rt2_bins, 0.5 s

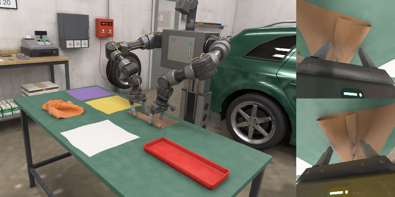R 424 -61 827, 0 29 -96, -100 0 0, 86. L 425 87 826, 0 -29 -96, 100 0 0, 86. Base. Camera 1383 981 1389, -67 -68 -31, -72 69 5

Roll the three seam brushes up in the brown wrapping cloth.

0 131 128 123 128 128 128 75 130 128 123 127 128 128 74 128 128 128
